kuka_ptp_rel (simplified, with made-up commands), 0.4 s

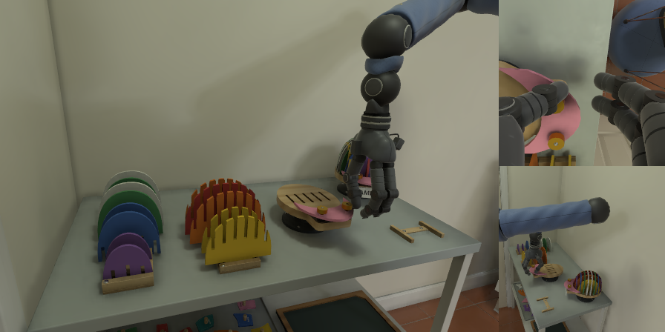R joints 111 47 -124 140 -66 -1 28, 476 -228 921, -6 4 -100, -86 51 7, 28, tips 0 -28 177, 15 23 178, -15 23 178. Torso joints 714. Camera 266 432 1216, 62 -72 -32, -75 -66 5

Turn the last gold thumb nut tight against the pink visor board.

PTP_REL {A1 -0.60, A2 -4.31, A3 1.18, A4 -3.32, A5 1.07, A6 1.49, A7 1.26}
GRIP(24.3)
SET_thumb({thumb_x 0.0, thumb_y -1.6, thumb_z 0.5})
